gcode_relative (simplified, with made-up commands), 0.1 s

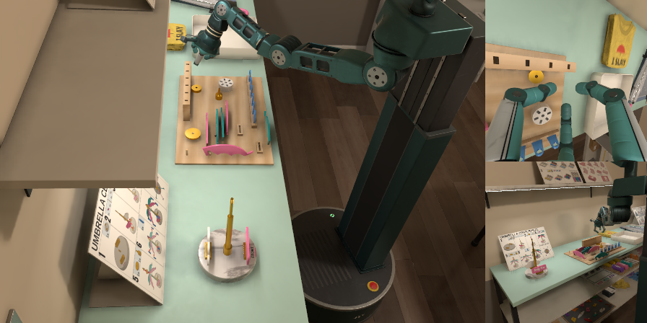R 470 -565 155, 12 -52 -85, -62 -71 34, 36, tips 0 -26 152, 23 13 152, -23 13 152. Base. Camera 881 903 1183, -27 -64 -72, -94 32 7

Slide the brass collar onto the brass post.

G91 G1 X-0.1 Y0.0 Z-7.5 A0.0 B0.0 C0.0 S36.0
